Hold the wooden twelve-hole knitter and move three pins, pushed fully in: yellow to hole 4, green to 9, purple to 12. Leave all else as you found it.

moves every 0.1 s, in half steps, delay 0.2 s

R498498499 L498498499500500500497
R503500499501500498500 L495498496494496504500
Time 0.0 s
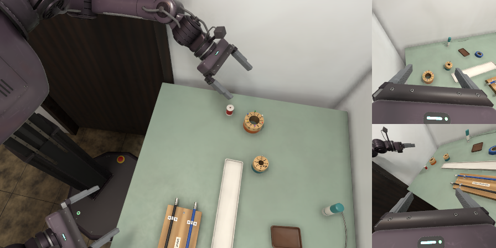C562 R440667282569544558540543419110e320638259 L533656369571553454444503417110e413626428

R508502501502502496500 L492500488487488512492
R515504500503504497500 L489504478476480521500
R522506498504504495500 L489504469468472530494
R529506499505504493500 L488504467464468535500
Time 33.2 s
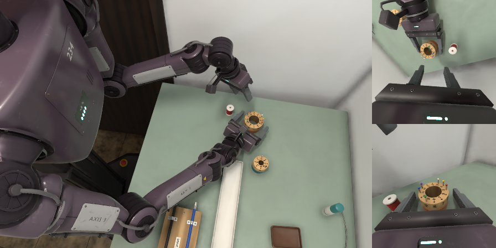C562 R554714367562531572576500435096e459655275 L540685376542590492440534572050e431665382

R491490490500500500503
R482478480e492502460
R471464466500500500505e486502434
R458448455
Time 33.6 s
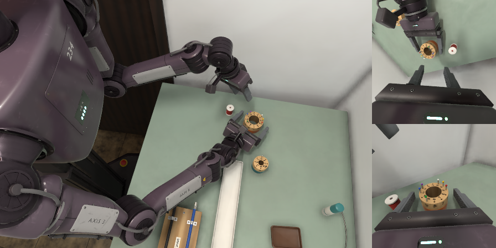C562 R552711365562531572576500435099e457656270 L540685376542590492440534572050e431665382

R454436449501500498504
R456428450
R461434458500500500500
R472450469
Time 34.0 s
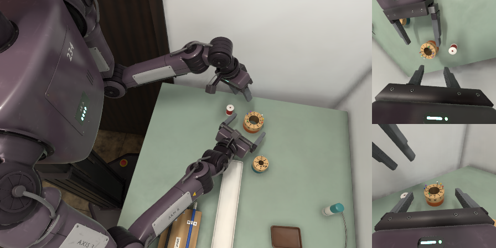C562 R543698354562530572576500435108e450655251 L539685376542590492440534572050e431665382

R483468482
hold
R498496499
R500498500
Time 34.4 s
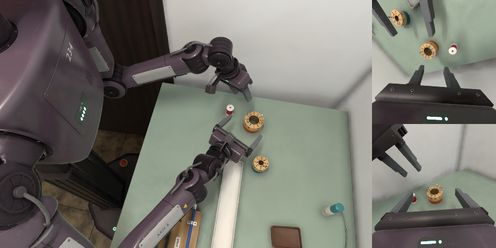C562 R539691350562531572576500435108e447653244 L540685376542590492440534572050e431665382

hold
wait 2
R496498500
hold
hold
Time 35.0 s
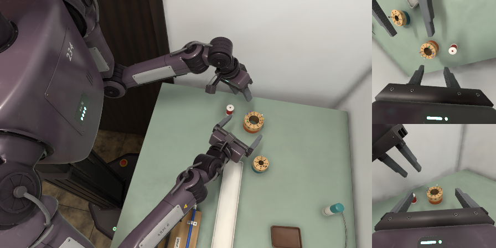C562 R539691350562531572576500435108e447653244 L540685376542590492440534572050e431665382

hold
hold
hold
hold
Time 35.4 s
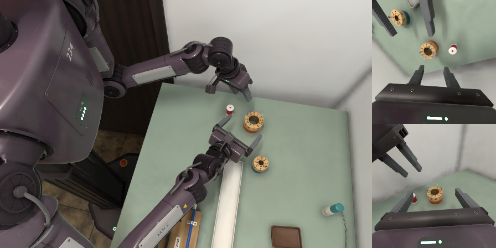C562 R539691350562531572576500435108e447653244 L540685376542590492440534572050e431665382

hold
hold
hold
hold
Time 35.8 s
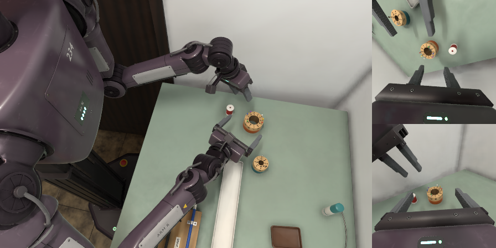C562 R539691350562531572576500435108e447653244 L540685376542590492440534572050e431665382

done
